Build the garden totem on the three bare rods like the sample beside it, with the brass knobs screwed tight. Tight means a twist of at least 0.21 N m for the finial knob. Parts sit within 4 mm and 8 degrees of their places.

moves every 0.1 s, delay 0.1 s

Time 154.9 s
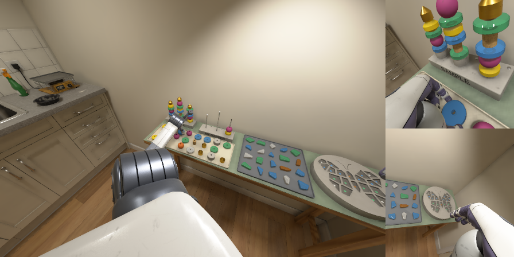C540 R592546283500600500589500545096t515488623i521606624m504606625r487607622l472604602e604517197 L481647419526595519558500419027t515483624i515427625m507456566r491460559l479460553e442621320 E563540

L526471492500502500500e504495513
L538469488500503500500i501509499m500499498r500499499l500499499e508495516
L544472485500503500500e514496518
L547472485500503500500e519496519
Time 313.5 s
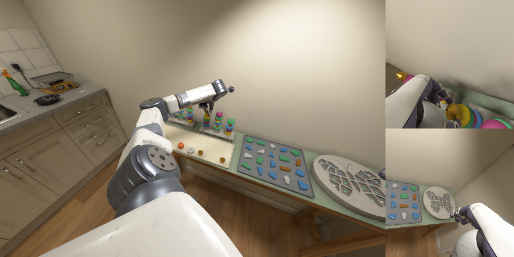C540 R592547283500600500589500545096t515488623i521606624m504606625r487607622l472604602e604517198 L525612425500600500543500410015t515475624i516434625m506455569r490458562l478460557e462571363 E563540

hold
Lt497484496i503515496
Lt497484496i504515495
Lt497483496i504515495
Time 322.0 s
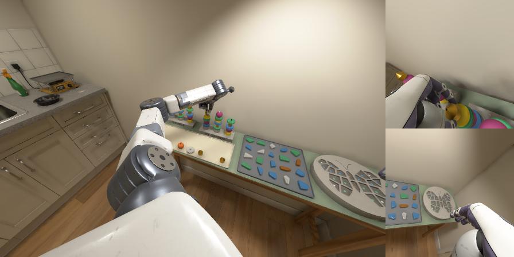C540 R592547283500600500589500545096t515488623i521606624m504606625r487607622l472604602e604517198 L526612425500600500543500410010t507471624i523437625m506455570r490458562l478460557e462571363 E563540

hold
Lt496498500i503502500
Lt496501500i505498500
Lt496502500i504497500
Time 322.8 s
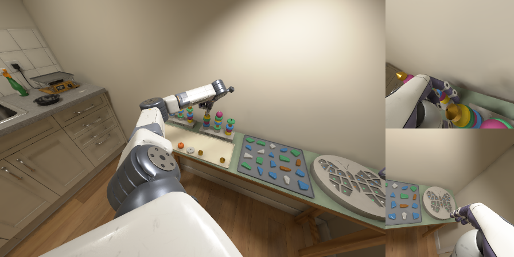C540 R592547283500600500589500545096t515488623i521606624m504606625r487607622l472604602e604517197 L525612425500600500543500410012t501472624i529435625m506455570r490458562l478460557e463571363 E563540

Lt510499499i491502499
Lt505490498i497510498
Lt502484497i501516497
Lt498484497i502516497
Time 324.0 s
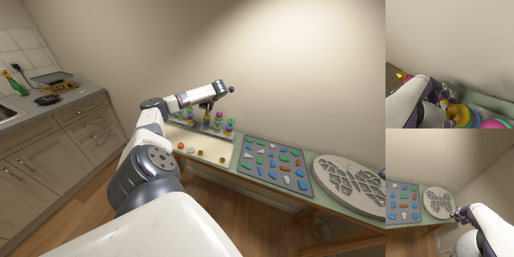C540 R592547283500600500589500545096t515488623i521606624m504606625r487607622l472604602e604517198 L526612425500600500543500410009t505470624i524437625m506455570r490458562l478460557e462571363 E563540

Lt497497500i503502500
Lt497500500i504499500
Lt495502500i504497500
Lt499504500i501496500
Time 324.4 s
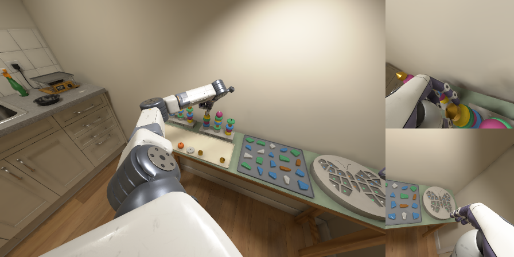C540 R592547283500600500589500545096t515488623i521606624m504606625r487607622l472604602e604517198 L525612425500600500543500410005t499468624i530440625m506455570r490458562l478460557e462571363 E563540

Lt505507500i495493500
Lt513508500i488492500
Lt515507500i485494500
Lt512502500i489499500
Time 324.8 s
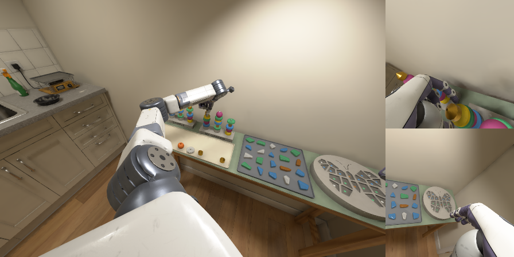C540 R592547283500600500589500545096t515488623i521606624m504606625r487607622l472604602e604517198 L525612425500600500543500410015t503474624i526433625m506455570r490458562l478460557e462571363 E563540

Lt507494499i495507499
Lt503486497i500515497
Lt502483496i502517496
Lt498484496
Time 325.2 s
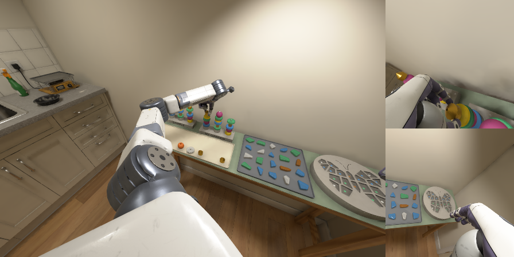C540 R592547283500600500589500545096t515488623i521606624m504606625r487607622l472604602e604517198 L525612425500600500543500410014t515474624i516434625m506455570r490458562l478460557e462571363 E563540

Li503515496
Lt497484496i503515495
Lt497483496i504515495
Lt497482496i504516495
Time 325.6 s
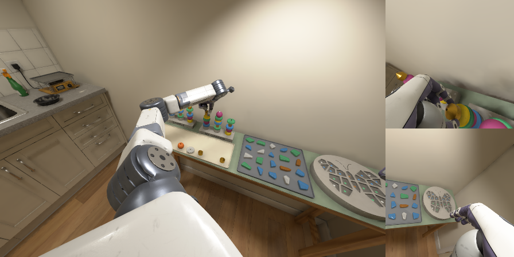C540 R592547283500600500589500545096t515488623i521606624m504606625r487607622l472604602e604517198 L525612425500600500543500410013t512473624i518436625m506455570r490458562l478460557e462571363 E563540

Lt498481497i504516496
Lt500481497i502517495
Lt502481497i500517495
Lt503482497
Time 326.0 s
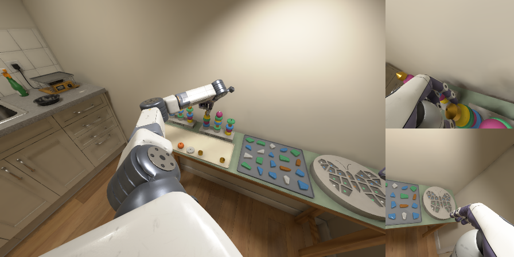C540 R592547283500600500589500545096t515488623i521606624m504606625r487607622l472604602e604517198 L526612425500600500543500410007t504469624i527439625m506455570r490458562l478460557e462571363 E563540

Lt496498500i503501500
Lt495501500i504498500
Lt497503500i503497500
Lt502505500i498494500
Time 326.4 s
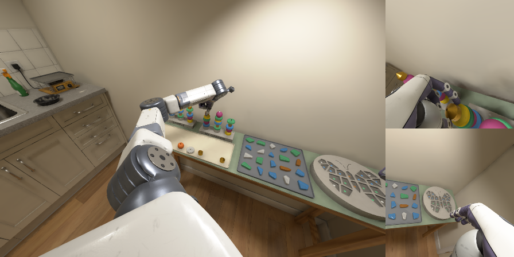C540 R592547283500600500589500545096t515488623i521606624m504606625r487607622l472604602e604517198 L525612425500600500543500410006t498468624i532440625m506455570r490458562l478460557e463571363 E563540

Lt510508500i491492500
Lt515508500i485492500
Lt514504500i487496500
Lt508498499i492503499
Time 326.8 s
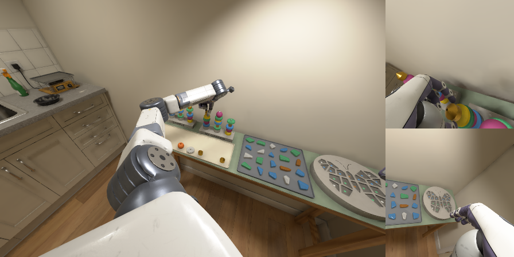C540 R592547283500600500589500545096t515488623i521606624m504606625r487607622l472604602e604517198 L525612425500600500543500410018t510476624i520431625m506455570r490458562l478460557e462571363 E563540

Lt504489498i498512498
Lt502484497i501517497
Lt498484497i502515497
Li503515496
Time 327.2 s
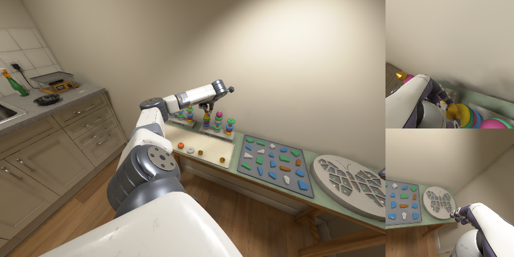C540 R592547283500600500589500545096t515488623i521606624m504606625r487607622l472604602e604517198 L525612425500600500543500410013t515474624i515435625m506455570r490458562l478460557e462571363 E563540

Lt498484496i504515495
Lt498483496i504515495
Lt498482496i504516495
Lt498482496i503516495
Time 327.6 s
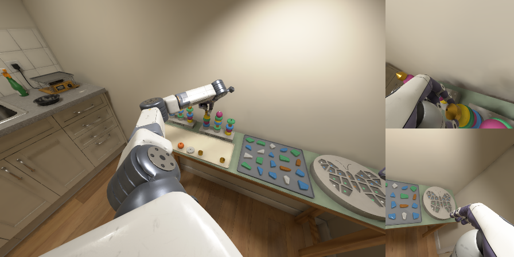C540 R592547283500600500589500545096t515488623i521606624m504606625r487607622l472604602e604517197 L525612425500600500543500410012t510473624i519436625m506455570r490458562l478460557e462571363 E563540

Lt499481496i502516495
Lt501481497i501517495
hold
Lt497497500i504502500
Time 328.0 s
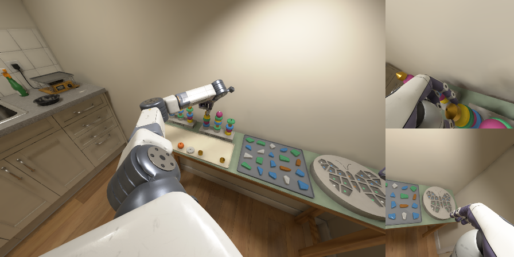C540 R592547283500600500589500545096t515488623i521606624m504606625r487607622l472604602e604517198 L525612424500600500543500410006t502469624i527440625m506455570r490458562l478460557e462571363 E563540

Lt496500500i504499500
Lt495502500i504498500
Lt499504500i500496500
Lt507507500i494493500
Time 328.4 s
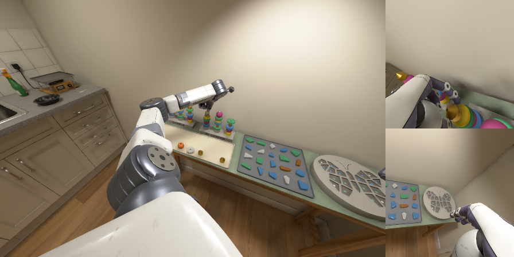C540 R592547283500600500589500545096t515488623i521606624m504606625r487607622l472604602e604517197 L525612425500600500543500410007t497469624i532439625m506455570r490458562l478460557e462571363 E563540

Lt514508500i487492500
Lt515506500i485494500
Lt511501500i490500500
Lt506492499i496508499
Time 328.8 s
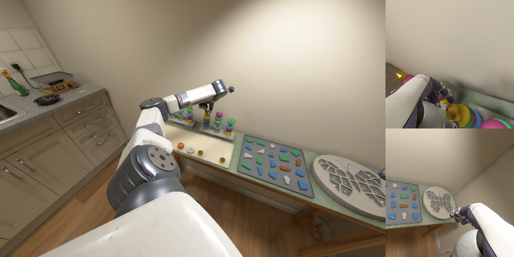C540 R592547283500600500589500545096t515488623i521606624m504606625r487607622l472604602e604517198 L525612425500600500543500410019t512477624i518430625m506455570r490458562l478460557e462571363 E563540

Lt502485497i500515497
Lt501483496i501516496
Lt498485496i503515496
Lt498485496
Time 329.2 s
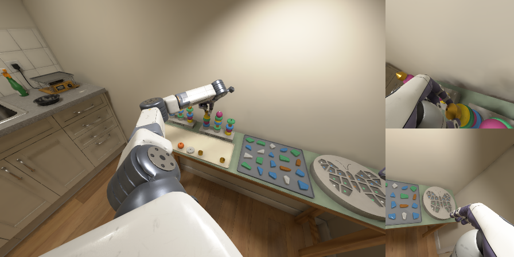C540 R592547283500600500589500545096t515488623i521606624m504606625r487607622l472604602e604517197 L525612424500600500543500410013t515473624i515435625m506455570r490458562l478460557e462571363 E563540

Lt497484496i504515495
Lt497483496i504515495
Lt498482496i504516495
Lt499481497i503516496
